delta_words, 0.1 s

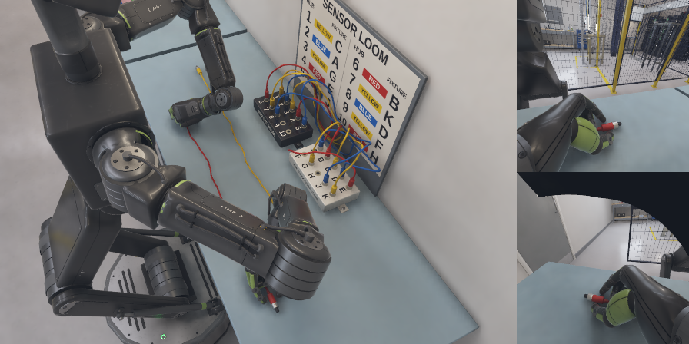R 30 884 322, 23 74 -63, -91 -8 -42, 11, tips 19 28 124, 15 66 126, 6 43 74, -10 40 66, -22 39 60. L -247 883 920, -34 74 58, 90 8 43, 11, tips 18 -29 124, 15 -67 125, 6 -44 74, -10 -40 66, -22 -39 60. Base. Camera 896, 0 79 61, 100 0 0

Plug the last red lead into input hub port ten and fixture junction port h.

R down 2 near 1 tipaway 0 open 1t494499501i500500500m500500501r500500499l500500500 L left 1 down 3 away 1 tipaway 0 open 2t496502500i500500500m500500500r500500500l500500500 B500500500
